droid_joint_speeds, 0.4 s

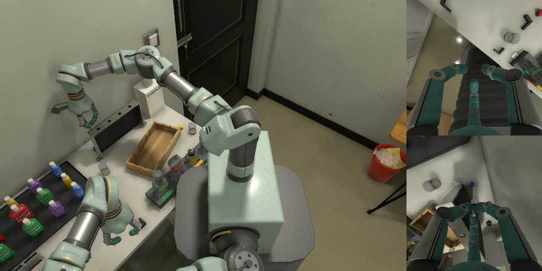R joints 109 46 -115 67 -105 99 -104, 591 -408 1063, 4 0 -100, 2 -100 0, 7, tips 0 -11 147, 10 5 146, -11 6 146. L joints 113 24 -99 124 -100 94 7, 361 59 1089, 0 0 -100, 46 -89 0, 31, tips 0 23 146, 20 -12 146, -20 -12 146. Torso joints 414. Base. Camera 108 416 1958, 1 -64 -77, -100 0 -2

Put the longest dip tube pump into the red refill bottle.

[-0.07, -0.19, 0.04, -0.25, 0.10, 0.07, -0.08, 1.00, 0.000, 0.000, 0.000, 0.000, 0.000, 0.000, 0.000, 0.000, 0.000, 0.00, 0.00, 0.00, 0.00, 0.00, 0.00, 0.00, 0.79, 0.000, 0.000, 0.000, 0.000, 0.000, 0.000, 0.000, 0.000, 0.000, 0.000, 0.000, 0.000, 0.000]
